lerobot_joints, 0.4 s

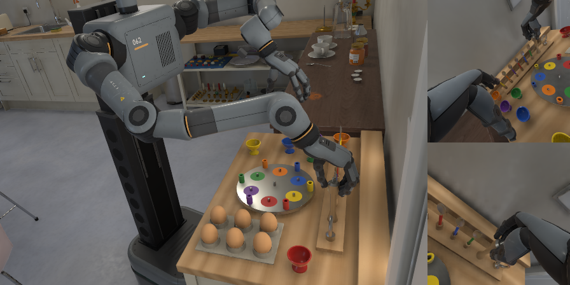R joints 54 23 -36 61 36 -60 19, 765 -125 125, 1 0 -100, 97 26 1, 24, tips 17 26 124, 25 66 125, 6 67 125, -14 67 121. L joints 63 74 -58 119 -122 72 -116, 521 138 211, 0 0 -100, -100 0 0, 96, tips 17 13 122, 29 -106 123, 6 -107 125, -18 -107 121. Torso joints 681. Base. Camera 971 -782 655, -56 66 -50, 81 57 -14
{"right_j1.pos": 53.6, "right_j2.pos": 22.9, "right_j3.pos": -36.2, "right_j4.pos": 61.2, "right_j5.pos": 35.9, "right_j6.pos": -60.2, "right_j7.pos": 19.1, "right_grip.pos": 25, "right_thumb_x.pos": 17.2, "right_thumb_y.pos": 26.4, "right_thumb_z.pos": 124.0, "right_index_x.pos": 25.3, "right_index_y.pos": 66.4, "right_index_z.pos": 124.6, "right_middle_x.pos": 5.6, "right_middle_y.pos": 66.9, "right_middle_z.pos": 124.8, "right_ring_x.pos": -14.3, "right_ring_y.pos": 66.6, "right_ring_z.pos": 121.3, "left_j1.pos": 63.3, "left_j2.pos": 73.6, "left_j3.pos": -58.2, "left_j4.pos": 118.9, "left_j5.pos": -122.1, "left_j6.pos": 71.8, "left_j7.pos": -116.1, "left_grip.pos": 100, "left_thumb_x.pos": 16.9, "left_thumb_y.pos": 12.6, "left_thumb_z.pos": 122.0, "left_index_x.pos": 29.1, "left_index_y.pos": -106.0, "left_index_z.pos": 123.5, "left_middle_x.pos": 5.6, "left_middle_y.pos": -106.9, "left_middle_z.pos": 124.6, "left_ring_x.pos": -18.0, "left_ring_y.pos": -107.0, "left_ring_z.pos": 121.0, "t1.pos": 681.4, "forward.pos": 0.0, "left.pos": 0.0, "turn_left.pos": 0.0}

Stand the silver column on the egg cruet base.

{"right_j1.pos": 53.6, "right_j2.pos": 22.9, "right_j3.pos": -36.2, "right_j4.pos": 61.3, "right_j5.pos": 35.9, "right_j6.pos": -60.3, "right_j7.pos": 19.1, "right_grip.pos": 4, "right_thumb_x.pos": 17.8, "right_thumb_y.pos": 42.1, "right_thumb_z.pos": 119.3, "right_index_x.pos": 24.3, "right_index_y.pos": 58.6, "right_index_z.pos": 122.5, "right_middle_x.pos": 5.6, "right_middle_y.pos": 61.8, "right_middle_z.pos": 122.5, "right_ring_x.pos": -14.2, "right_ring_y.pos": 61.7, "right_ring_z.pos": 121.3, "left_j1.pos": 63.2, "left_j2.pos": 73.6, "left_j3.pos": -58.2, "left_j4.pos": 118.9, "left_j5.pos": -122.1, "left_j6.pos": 71.8, "left_j7.pos": -116.1, "left_grip.pos": 100, "left_thumb_x.pos": 16.8, "left_thumb_y.pos": 12.6, "left_thumb_z.pos": 122.0, "left_index_x.pos": 29.1, "left_index_y.pos": -106.0, "left_index_z.pos": 123.5, "left_middle_x.pos": 5.6, "left_middle_y.pos": -106.9, "left_middle_z.pos": 124.6, "left_ring_x.pos": -18.0, "left_ring_y.pos": -107.0, "left_ring_z.pos": 121.0, "t1.pos": 681.4, "forward.pos": 0.0, "left.pos": 0.0, "turn_left.pos": 0.0}
